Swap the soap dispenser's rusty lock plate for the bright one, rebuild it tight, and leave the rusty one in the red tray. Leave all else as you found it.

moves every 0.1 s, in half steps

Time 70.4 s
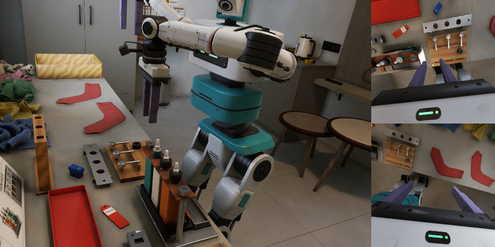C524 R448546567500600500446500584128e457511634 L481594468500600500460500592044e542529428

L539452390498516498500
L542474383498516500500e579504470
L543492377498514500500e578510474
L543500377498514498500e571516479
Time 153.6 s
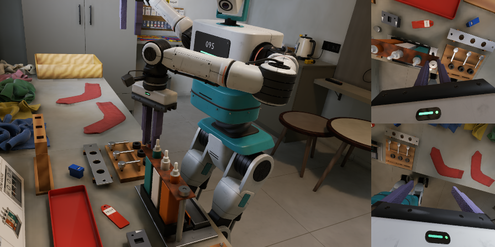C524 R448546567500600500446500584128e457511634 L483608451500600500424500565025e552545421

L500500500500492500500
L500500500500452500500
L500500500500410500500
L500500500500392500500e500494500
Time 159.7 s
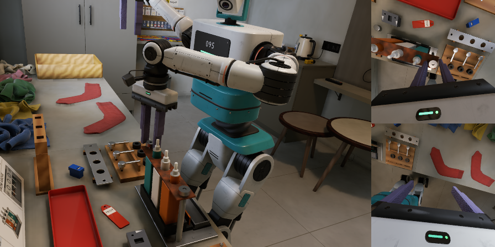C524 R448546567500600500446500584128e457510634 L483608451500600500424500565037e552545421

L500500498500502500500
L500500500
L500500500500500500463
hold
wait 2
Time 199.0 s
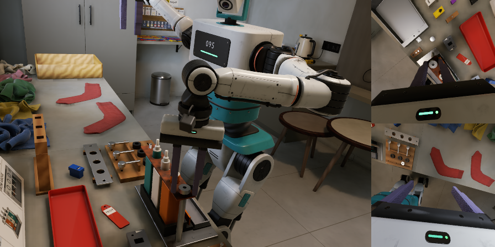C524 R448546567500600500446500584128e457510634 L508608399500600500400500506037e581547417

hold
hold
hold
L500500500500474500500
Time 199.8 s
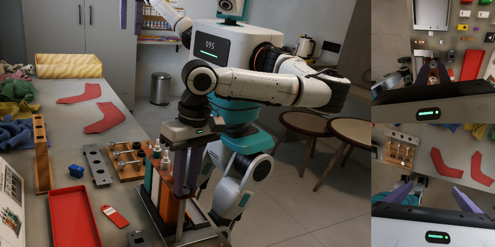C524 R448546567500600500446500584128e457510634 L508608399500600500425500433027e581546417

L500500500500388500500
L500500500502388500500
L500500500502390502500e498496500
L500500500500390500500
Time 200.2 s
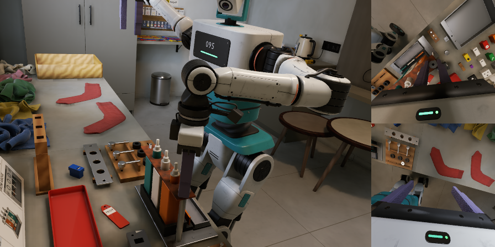C524 R448546567500600500446500584128e457510634 L508608399500600500501500400027e581546417

L500500500500388500500
L500500500500388502500
L500500500500388502500
L500500500500388500500e498496500
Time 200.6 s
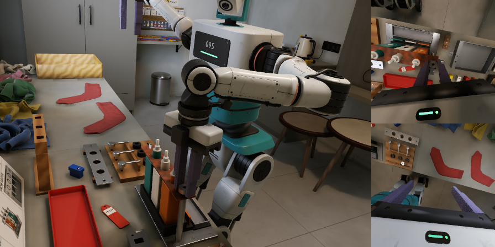C524 R448546567500600500446500584128e457510634 L508608399500600500569500428027e581546417

L500500500500388500500
L500500500500388502500
L500500498500388502500
L500500498500388502500
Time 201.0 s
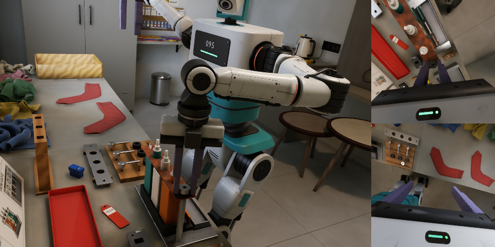C524 R448546567500600500446500584128e457510634 L508608399501600500599499516027e581546417

Re502500500 L500500498500388502500e502494500
R500500498 L500498498500388502500
L500496498500388502500
L502496500500388502500
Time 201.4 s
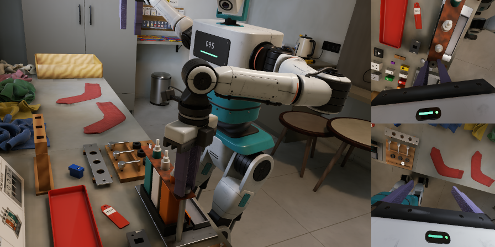C524 R448546567500600500446500584128e457510634 L508607399500600500553500585027e581546417

L500496500500388500500
L500496500502414500500
L500498500500460500500
hold
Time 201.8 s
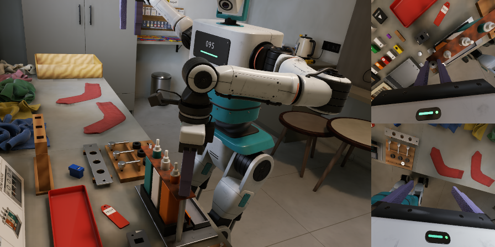C524 R448546567500600500446500584128e457510634 L508607399500600500505500600027e581546417

hold
L500476500500516500500
L500454500500536500500e498478502
L500442500500566500500
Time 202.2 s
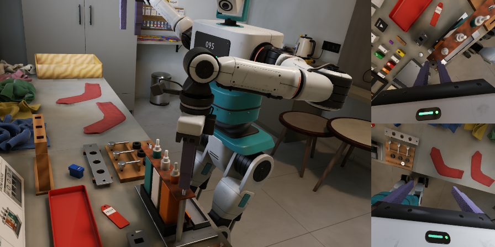C524 R448546567500600500446500584128e457510634 L508600399500600500525500597027e581544417

L498440502500592498500
R500498500 L496446514500604498500
L492456527500606500500
L487474551500606500500
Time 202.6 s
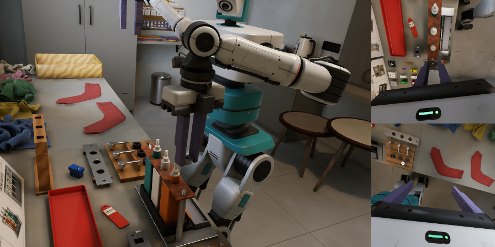C524 R448546567500600500446500584128e457510634 L507589404500600500586500550027e579540417

L480490574500606500500
L476498586500606500500
L476500590500606500500e478490501
L478500592500606498500
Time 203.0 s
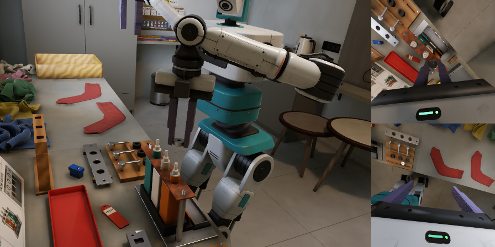C524 R448545567500600500446500584128e457510634 L502589423500600499596499471027e575539417

L478500592500606498500
L476500590502606500500
L476500590502606500500
L476500590502606500500
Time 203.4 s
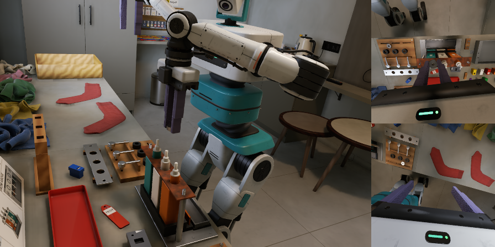C524 R448546567500600500446500584128e457510634 L497589443500600499543499410027e567539418

L476500590502604500500
L478502590500604500500e444498513
L478508586500606500500e446494515
L479520578502606500500
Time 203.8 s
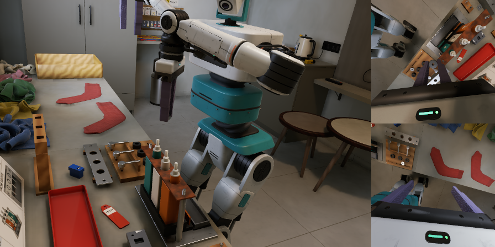C524 R448546567500600500446500584128e457510634 L492590462500600499464499407027e554538421

L480534570502606500500
L484550562500606500500
L487564555500606500500
L487574549500606500500
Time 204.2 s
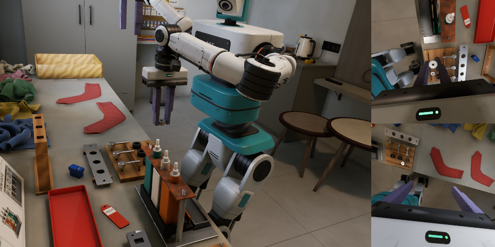C524 R448546567500600500446500584128e457510634 L489602476500600500407500463027e544544425

L488578545500606500500
L488578547500606500500
L488578547500606500500
L488580545500606500500e469534522
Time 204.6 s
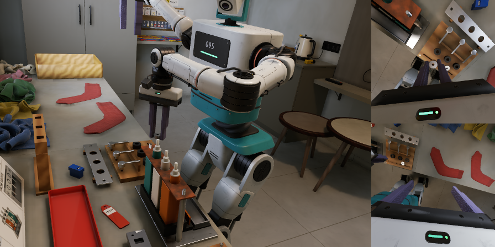C524 R448546567500600500446500584128e457510634 L486620486501600500409501542027e536554429

L488582543502600502500e473532523
L491584533502574502500
L495582520500544500500
L497562508500520500500
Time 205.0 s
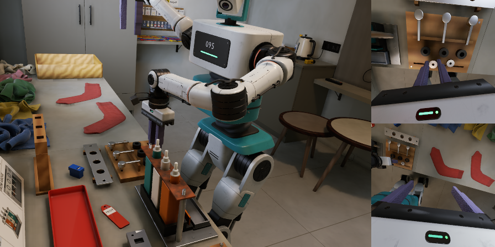C524 R448546567500600500446500584128e457510634 L485638492501600500440501580027e531562434

L500540502
L500518498
L500506498500500500500
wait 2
L500500500
R500500500
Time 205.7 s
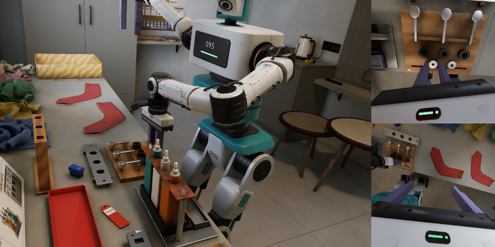C524 R448546567500600500446500584128e457510634 L485642493500600500441500580027e531565434

hold
hold
L500500500500500500531
hold
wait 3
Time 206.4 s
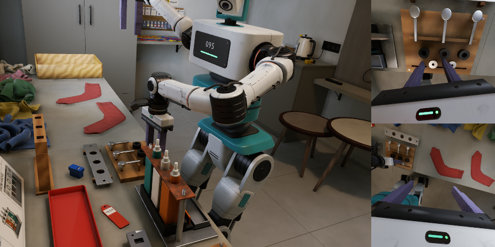C524 R448546567500600500446500584128e457510634 L485642493500600500441500580058e531565434

hold
L500492500
L500472500
L501448492500496500500
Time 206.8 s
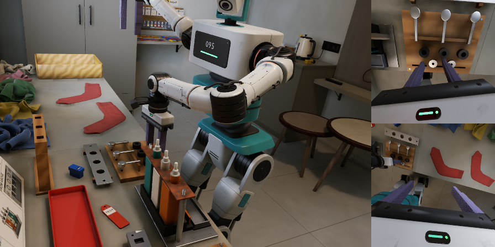C524 R448546567500600500446500584128e457510634 L485639493500600500441500580058e531563434

L503424478500488500500
L507406465500478500500
L509396449500468500500
L512394441500462500500
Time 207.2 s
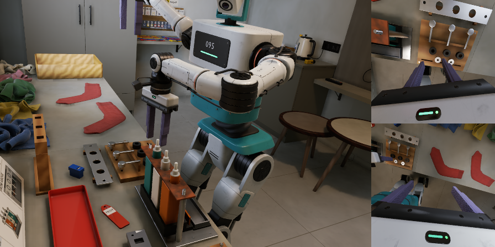C524 R448546567500600500446500584128e457510634 L486619485500600500428500570058e536553429

L512396439500462500500
L511398435500460498500
L512404429500458498500
L515420417498458498500
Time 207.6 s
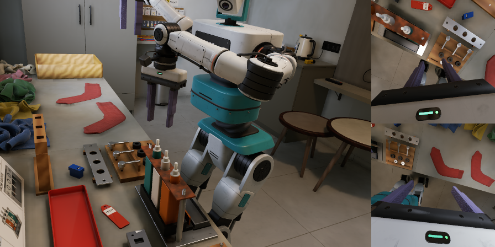C524 R448546567500600500446500584128e457510634 L488596470500600501410500544058e546543423

L518448399498460498500
L519474386500460500500
L523490378500460500500e569500481
L522500380498460500500e562500486
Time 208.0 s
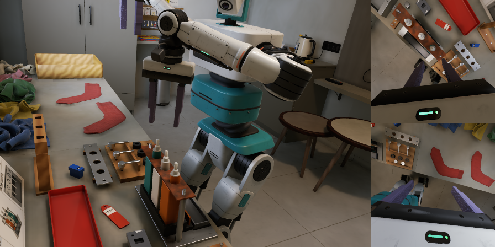C524 R448546567500600500446500584128e457510634 L492589446500600501401500514058e560541419

L520510384498458500500e550506491
L517526403498456500500e539514493
L509552445498456500500e527516496
L503570478498458500500e510522497
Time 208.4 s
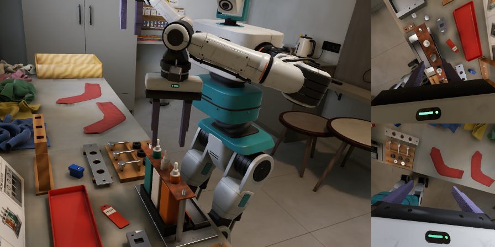C524 R448546567500600500446500584128e457510634 L496595426500600501402500481058e569543417

L501572496498462500500
L500564500500470500500
L500548500500482500500
L500530500
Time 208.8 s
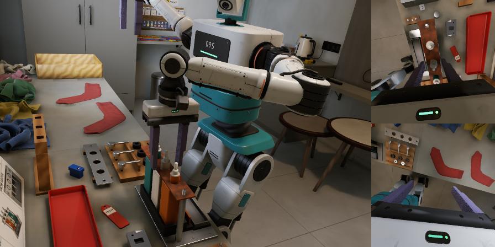C524 R448546567500600500446500584128e457510634 L496609425501600500409501459058e570548417

hold
hold
hold
L498500500500500500460
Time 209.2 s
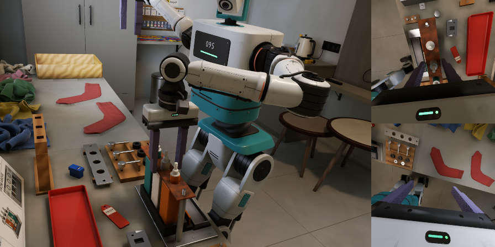C524 R448546567500600500446500584128e457510634 L496610425500600500409500458058e570549417

L498500500500500500460
L500500502500500500460
L500500500500500500460
L500500500500500500490
L500500500500500500490
L500496500500500500490
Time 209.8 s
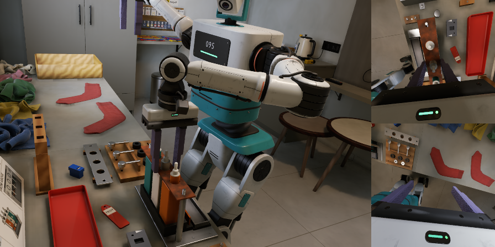C524 R448546567500600500446500584128e457510634 L496610425500600500409500458047e570549417

L500486500
L500476500
L500474500
L500474500
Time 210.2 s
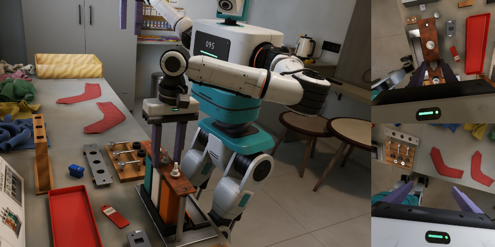C524 R448546567500600500446500584128e457510634 L496606425500600500409500458047e570548417

L500474500
L500478500
hold
hold
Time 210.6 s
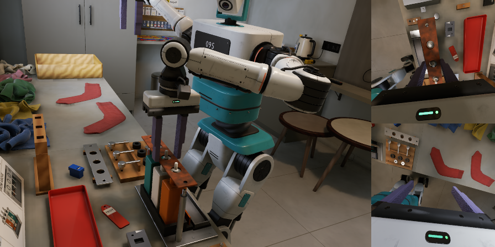C524 R448546567500600500446500584128e457510634 L496602425500600500409500458047e570546417

hold
hold
L500476500
L500454500
L500436500
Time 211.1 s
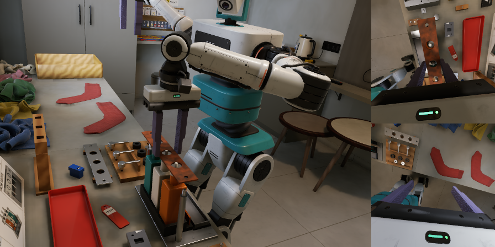C524 R448546567500600500446500584128e457510634 L496597425500600500409500458047e569544417

L498430500
L482432496e475464507
L465444491e464454511
L457466488e460466513
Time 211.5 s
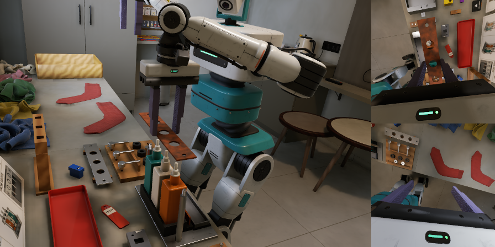C524 R448546567500600500446500584128e457510634 L492583424501600500409501458047e564537419

L457488488
L475498493
L492500497
hold
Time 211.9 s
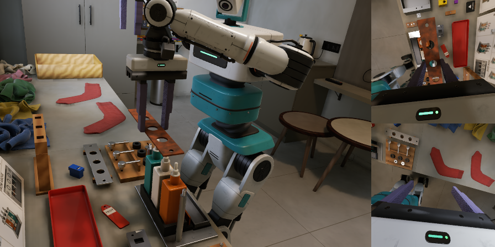C524 R448546567500600500446500584128e457510634 L486581422501600500409500458047e558535420

hold
B501500500
B510500500
B525500500
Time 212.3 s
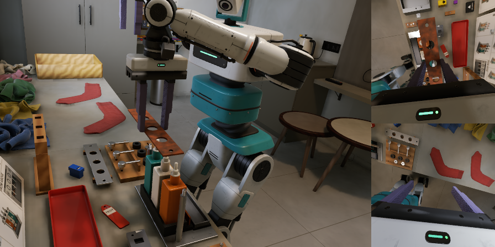C524 R448545567500600500446500584128e456510633 L486581422500600500409500458047e557535419

B539500499
B546500499
B545500499
B535500500
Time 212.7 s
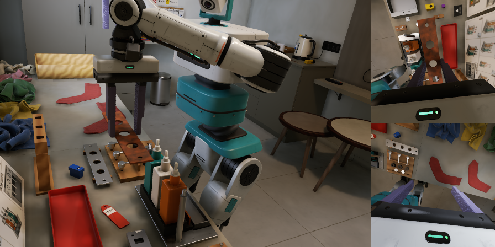C524 R431546556500600500446500584128e441510624 L469581412501600500409501459047e541535409

B518500500
hold
hold
hold
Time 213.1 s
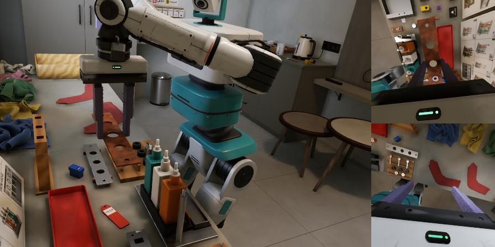C524 R427545554500600500446500584128e437510621 L465581409500600500409500459047e537535407

hold
hold
hold
L498498500
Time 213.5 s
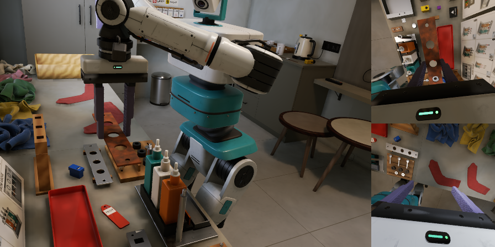C524 R427546554500600500446500584128e437510621 L465581409500600500409500459047e537535407

L479500493
L455502486
L432508481
L419520475
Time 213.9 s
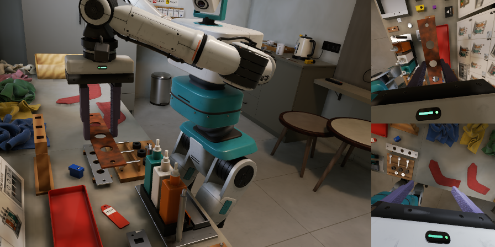C524 R427546554500600500446500584128e437510621 L456582407501600501409501459047e528534410

L425546476
L440570480
L463590487
L485598494
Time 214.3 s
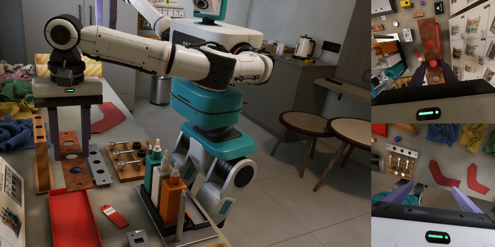C524 R427546554500600500446500584128e437510621 L443596403501600500409501458047e516540415

L496602499
L500602500500500502500
L500600500
L500592500
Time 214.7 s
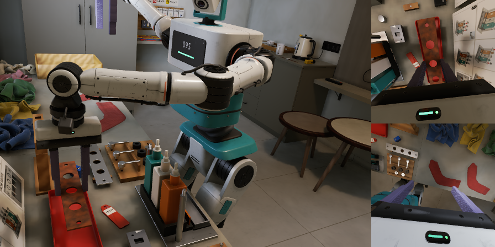C524 R427546554500600500446500584128e437510621 L443619402500600500409500459047e517551414

L500574500
L500550500
L500524500
L500506500
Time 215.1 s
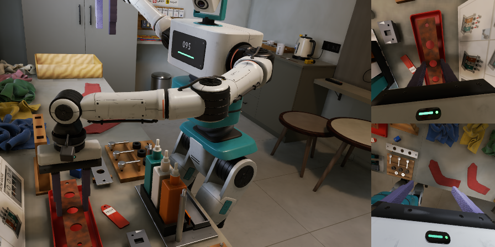C524 R427546554500600500446500584128e437510621 L443631403500600500409500459047e517556415

hold
hold
L502522500
L504544499
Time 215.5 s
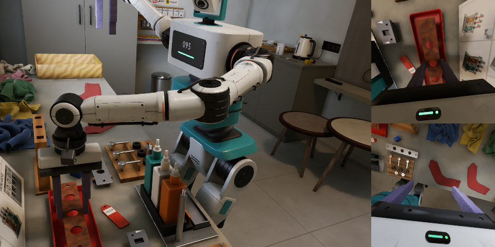C524 R427546554500600500446500584128e437510621 L443635403500600500409500459047e517557415

L504552499
L500548500
L500538500
L500526500
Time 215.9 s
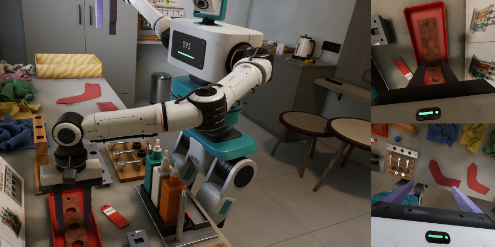C524 R427546554500600500446500584128e437510621 L443644402500600500409500459047e516562416

L500512500
hold
L500502500
hold
L500502500500500500510
L500504500500500500506
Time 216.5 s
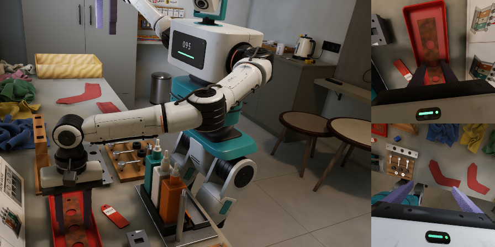C524 R427546554500600500446500584128e437510621 L443645402500600500409500459047e516563416

hold
L500502500
hold
hold
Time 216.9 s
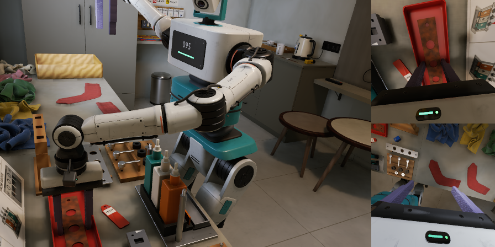C524 R427546554500600500446500584128e437510621 L443645402500600500409500459053e516563416

L500496500
L500478500
L500456500
L497438504
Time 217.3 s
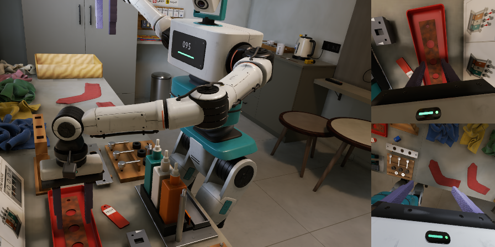C524 R427546554500600500446500584128e437510621 L443639403500600500409500459053e516560415

L496432514
L490442547
L481462584
L478478606500498500500
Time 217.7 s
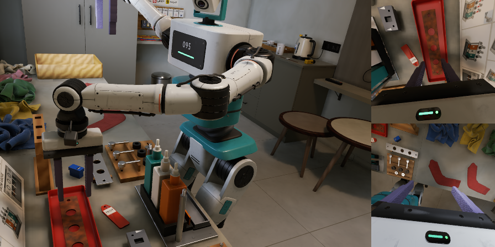C524 R427546554500600500446500584128e437510621 L440628416500600499409499458053e516555415

L481488612
L484496615e471494518
L490498616502498498500e471494520
L494500616
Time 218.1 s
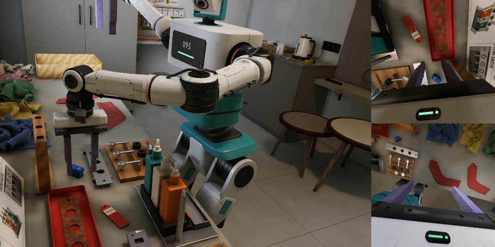C524 R427546554500600500446500584128e437510621 L438627441500600500410500457053e510554419

L496504617
L498506617
L499506615
L499508609
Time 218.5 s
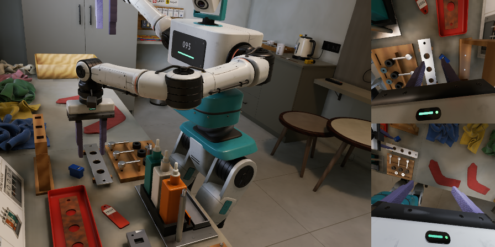C524 R427546554500600500446500584128e437510621 L437628467500600500410500457053e502555426

L499516597
L500528563
L500536526
L499526506
